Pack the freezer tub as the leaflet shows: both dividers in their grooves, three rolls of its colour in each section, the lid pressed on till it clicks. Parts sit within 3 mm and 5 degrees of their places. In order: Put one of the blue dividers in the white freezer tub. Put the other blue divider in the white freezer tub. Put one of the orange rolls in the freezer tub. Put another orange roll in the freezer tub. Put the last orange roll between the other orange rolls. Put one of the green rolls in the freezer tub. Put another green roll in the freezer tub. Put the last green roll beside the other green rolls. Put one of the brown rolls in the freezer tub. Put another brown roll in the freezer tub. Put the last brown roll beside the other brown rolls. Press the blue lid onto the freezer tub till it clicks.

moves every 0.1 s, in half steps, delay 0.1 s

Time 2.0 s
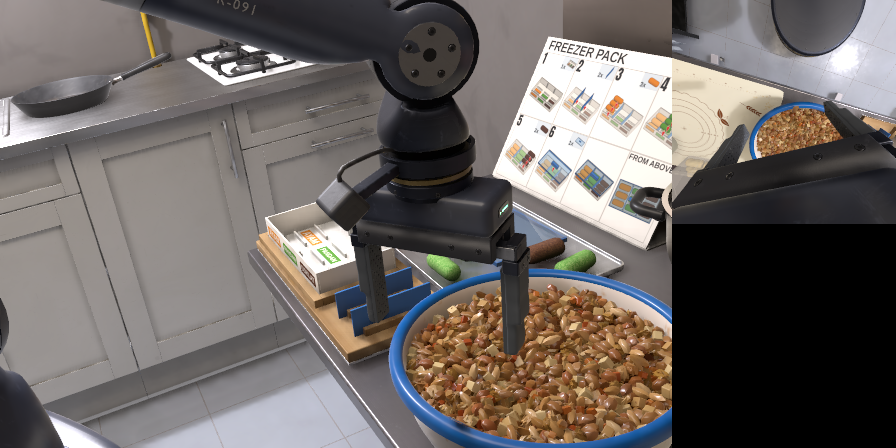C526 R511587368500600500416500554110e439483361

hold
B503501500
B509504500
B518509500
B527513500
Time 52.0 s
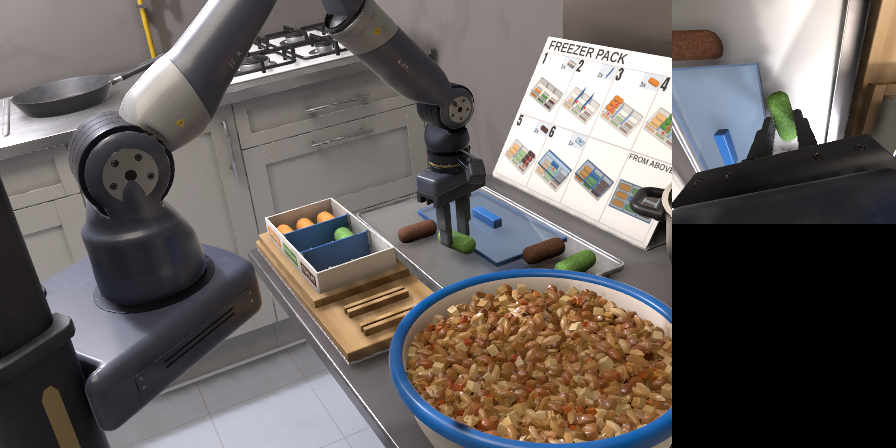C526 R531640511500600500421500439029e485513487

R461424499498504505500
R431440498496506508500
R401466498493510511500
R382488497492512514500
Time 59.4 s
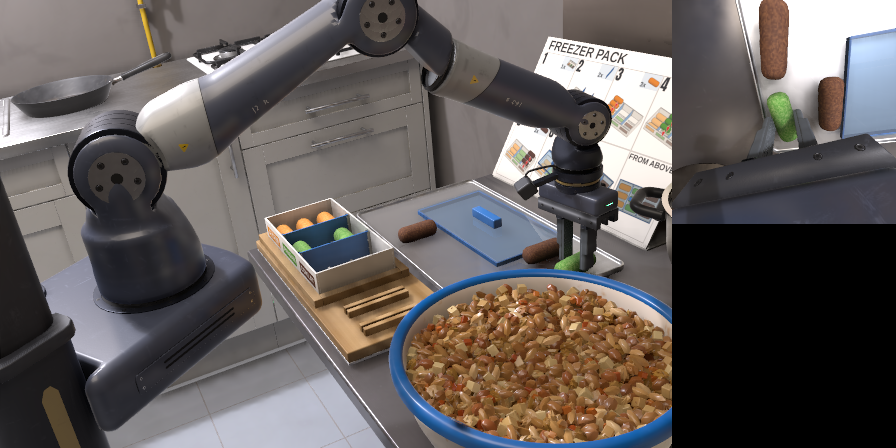C526 R573645486500600500447500585029e505538472

hold
hold
hold
R496496500
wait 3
R500472500
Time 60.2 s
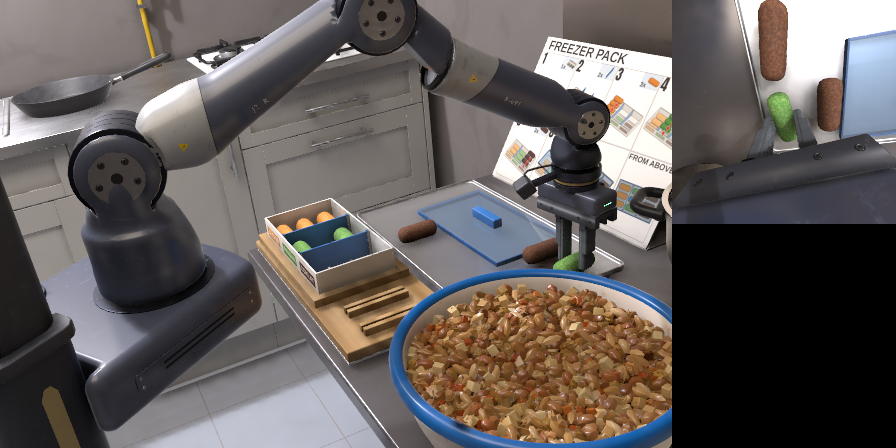C526 R573645486500600500447500585029e505538472

R498444501
R494420500
R484412502500494500500
R449426513500480500500
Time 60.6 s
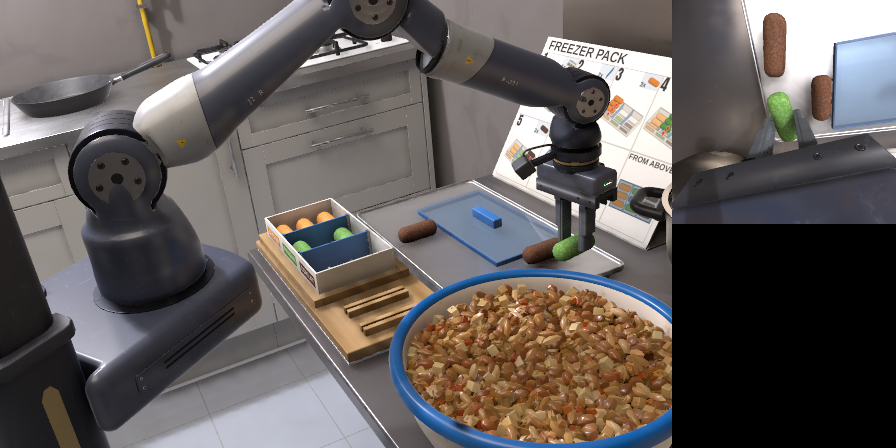C526 R573634486500600500447500585029e502531471

R413448524500464500500
R388474531500454500500
R374490534500448500500
R370498534500446500500
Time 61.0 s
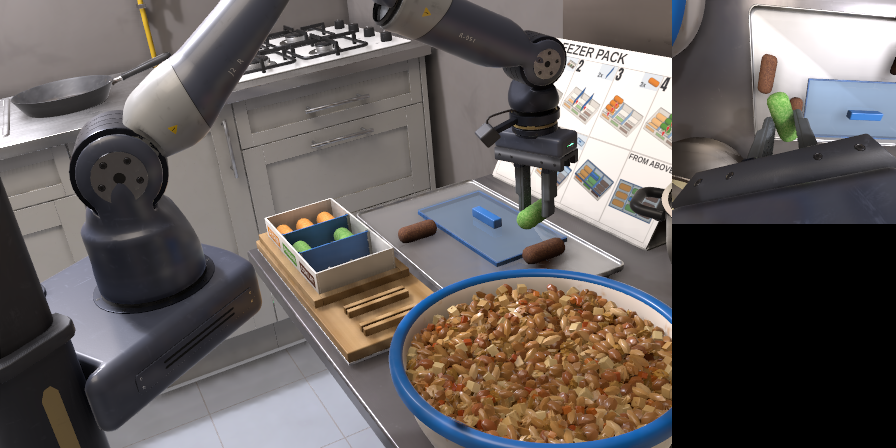C526 R556623491500600500428500569029e491513473

R368498534501444502500
R370498536499446503500
R368498536498446501500
R368498536500444500500
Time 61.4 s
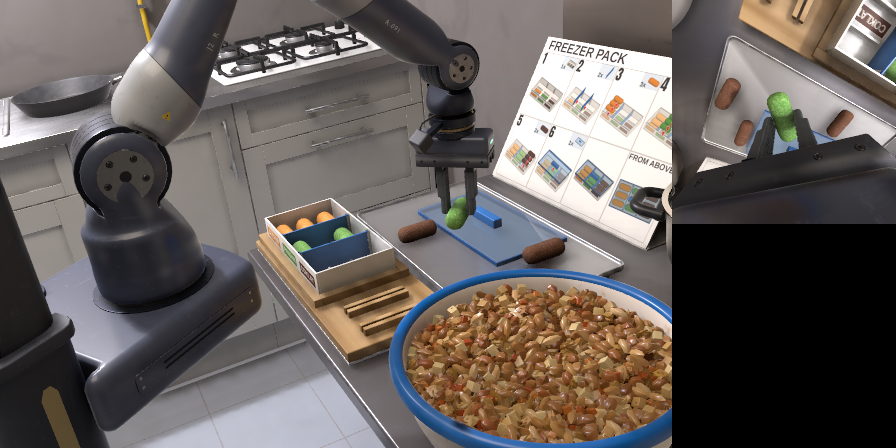C526 R528623500500600500406500534029e476500478

R370498534501444502500
R372498535501446502500
R372500535501446502500
R382500531501450502500
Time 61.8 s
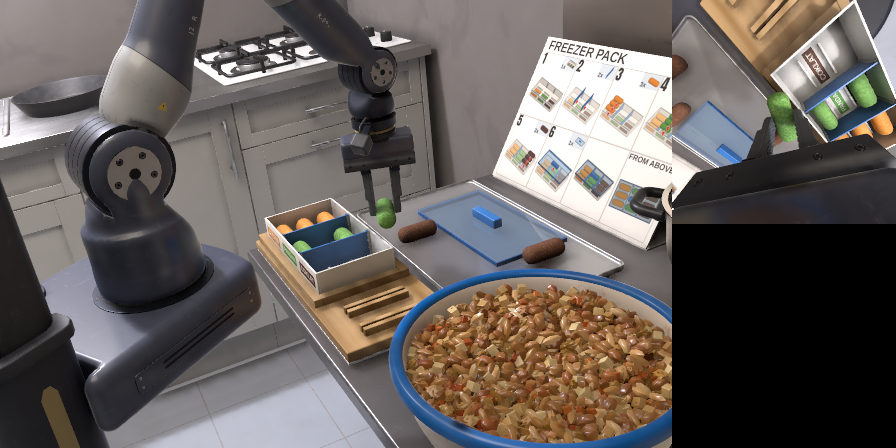C526 R496622509501600500401501487029e458491483

R399500527501458502500
R430508520501472502500
R466516511501486502500
R489514504501494502500
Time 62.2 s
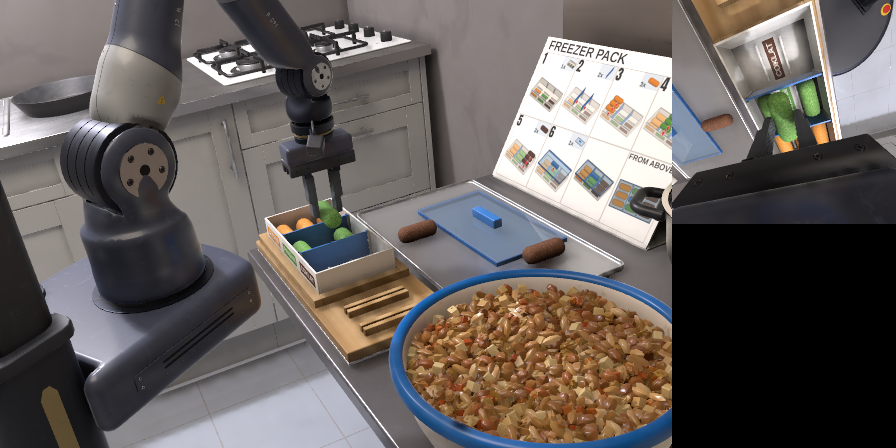C526 R478623514501600500408500461029e451489486

hold
hold
hold
hold
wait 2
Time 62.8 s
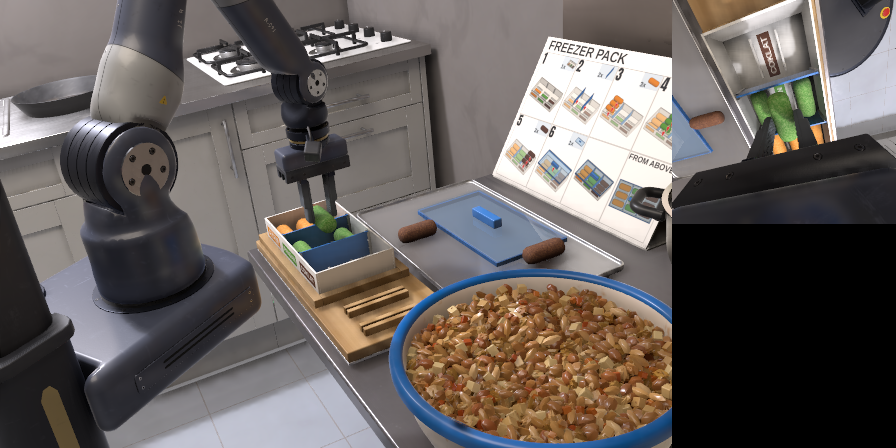C526 R476625515500600500409500459029e452490487

R502500499
hold
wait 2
R499520498
R499538498
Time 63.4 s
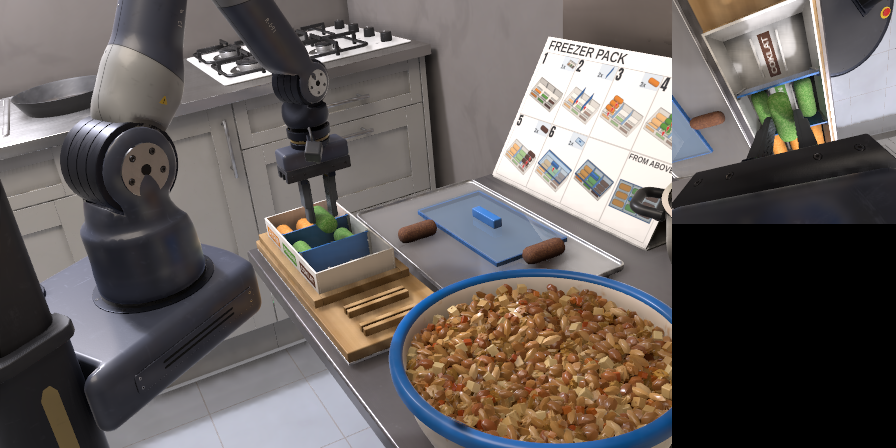C526 R476625515500600500409500459029e452490488

R499542498
R499536498
R499526498
R499518498500500500510
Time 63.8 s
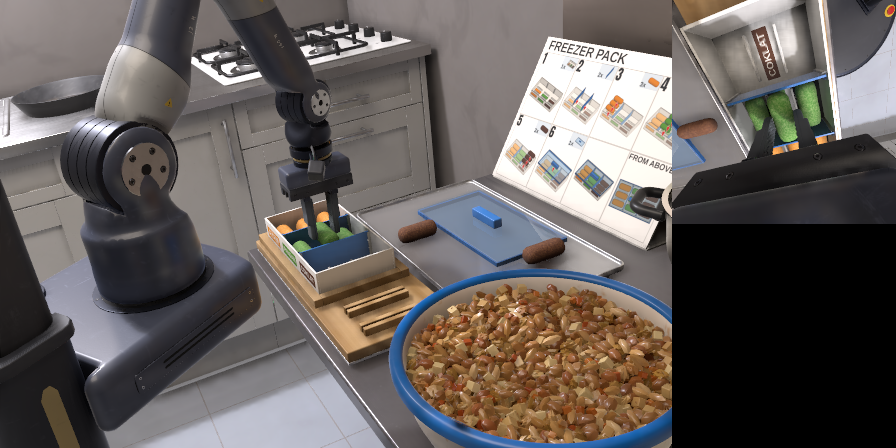C526 R476634515500600500409500459029e457496493

R500510500500500500503
hold
hold
hold
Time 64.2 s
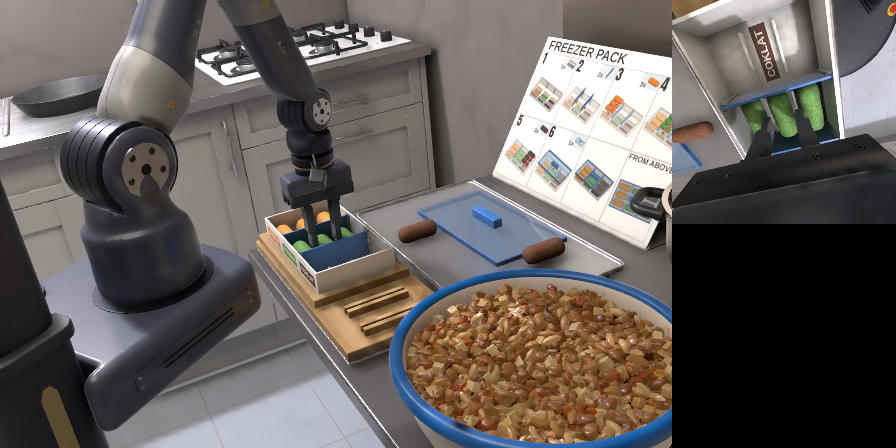C526 R476637515500600500409500459032e459497495

R499498498
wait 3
R499476498
R502454499500502500511
R512452504500514500500
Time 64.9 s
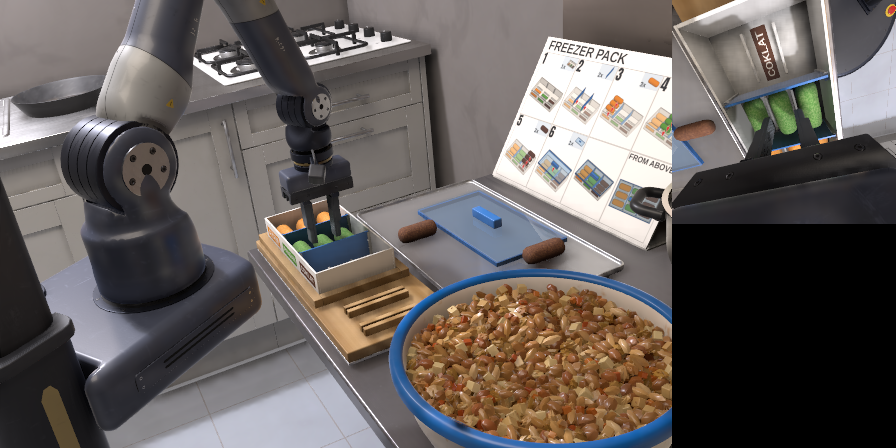C526 R476633515500600500409500459032e457496494

R528464511500530500500
R543480518500550500500
R555496522500562500500
R560504524500566500500
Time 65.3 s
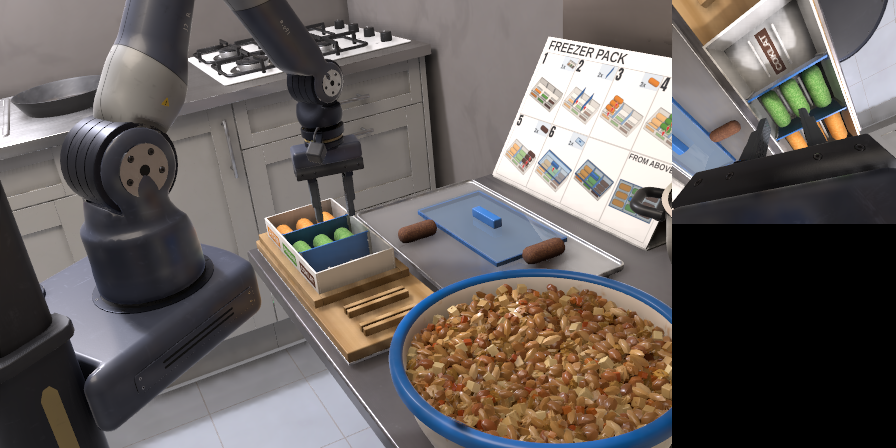C526 R485627518500600500400500493043e457494490

R560504524500568500500
R558502523499568498500
R558502525499570498500
R558502525500570500500
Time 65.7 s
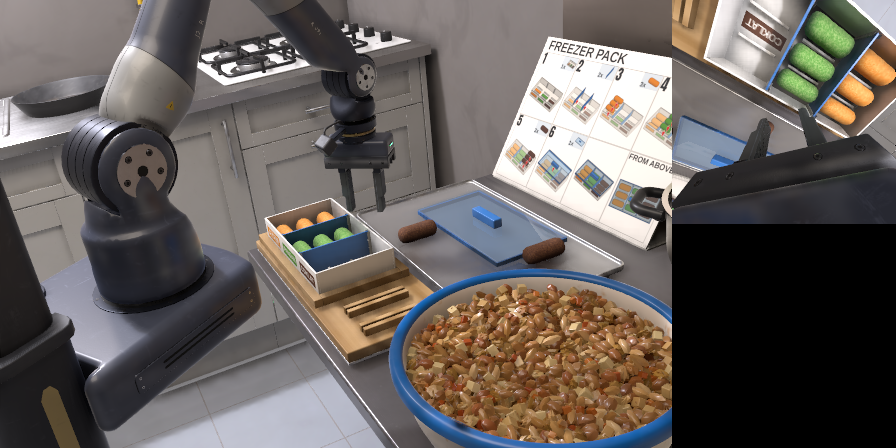C526 R497627523500600500407500538043e462497492

R560502524500568500500
R558502525502566499500
R555504522502564499500
R546516519499554498500
